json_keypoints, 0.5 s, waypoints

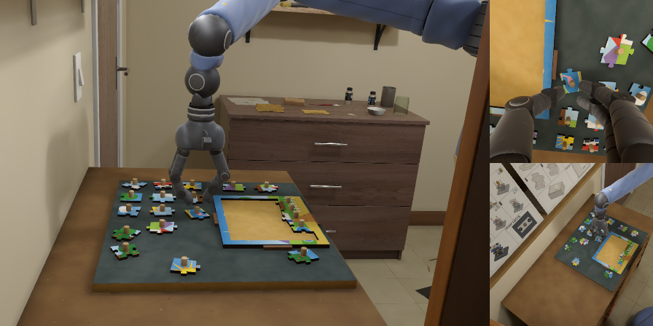R 769 -148 68, 0 1 -100, 99 12 0, 22, tips 0 -23 177, 15 22 178, -15 22 178. Base. Camera 784 990 510, -10 -95 -30, -99 8 7
{"arm": {"points": [769.2, -148.8, 188.1, 748.3, -150.5, 68.1, 790.0, -145.4, 68.1], "thumb": [0.0, -22.9, 176.5], "index": [15.2, 21.6, 178.1], "middle": [-15.2, 21.7, 178.0]}, "base": [0.0, 0.0, 0.000]}

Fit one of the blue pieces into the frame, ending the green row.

{"arm": {"points": [768.9, -148.3, 170.3, 755.8, -149.1, 50.3, 781.7, -145.9, 50.3], "thumb": [0.0, -14.2, 176.5], "index": [15.2, 13.1, 178.2], "middle": [-15.2, 13.3, 178.1]}}
